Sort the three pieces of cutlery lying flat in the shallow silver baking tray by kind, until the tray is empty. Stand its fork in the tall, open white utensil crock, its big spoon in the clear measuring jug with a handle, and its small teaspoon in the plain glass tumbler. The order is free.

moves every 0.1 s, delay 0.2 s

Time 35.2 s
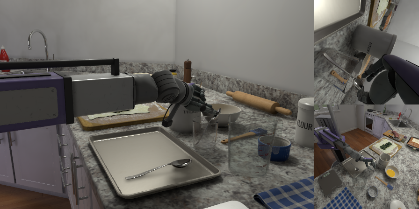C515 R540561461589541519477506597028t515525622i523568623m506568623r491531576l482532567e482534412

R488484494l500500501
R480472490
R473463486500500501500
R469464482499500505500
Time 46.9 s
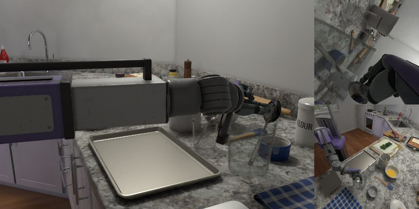C515 R566549423595523523475509596000t515538621i524550620m506548622r492528564l483531556e502531379

hold
Rt500507498i499497499m500497499
Rt501500500i500499500m500501500r500500501
Rt500499500i500501500r500500501
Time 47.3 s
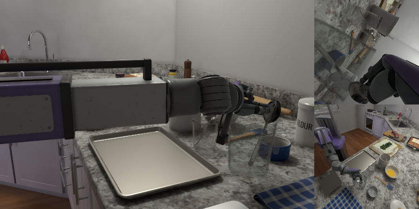C515 R566549423595523523475509596000t515538621i524550620m506548623r492528564l483531556e502531379

Rr500500499
Rt500500499i500501500m500501499r500500499
Rt500499500i500501501m500501500
Rt500495499i500505501m500505500r500500501l500500501
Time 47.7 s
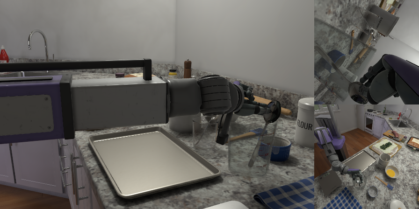C515 R566549423595523523475509596000t515536622i524551620m506550623r492528565l483531556e502531379

Rt500492500i500513503m500512501r499501505l500500502
Rt500490500i500515502m500515500r499501506l500500507
Rt500493501i500510501m500512500l500500510
Rt500497501r500501504
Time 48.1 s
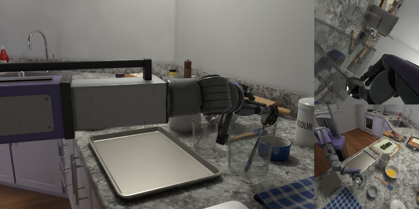C515 R566549423595523523475509596018t515528621i524563623m506561623r492529569l483531559e502531379

Rt500501500r500501503l500501507
R496494498r500501503l500501506
R490487495t500503500r500501503l500501505
R483477491r500501503l500501502
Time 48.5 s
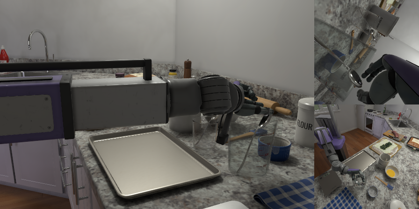C515 R566549423595523523475509596026t515526622i524567623m506567623r492531575l482531568e502531379

R478469488l500501502
R477463488
R480457490
R484456492
